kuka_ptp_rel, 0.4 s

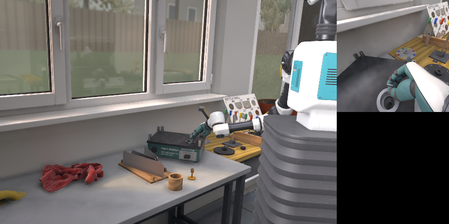R joints -10 34 86 -18 -55 137, 409 -555 882, 66 -8 -74, -19 -98 -6, 0, tips 15 39 124, 24 54 125, 6 53 125, -10 42 56, -22 42 51. Torso joints 457. Base. Camera 464 1091 1394, 5 -97 -22, -100 -6 4

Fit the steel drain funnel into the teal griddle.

PTP_REL {A1 0.75, A2 -1.21, A3 -1.04, A4 -2.19, A5 -0.20, A6 -0.24}
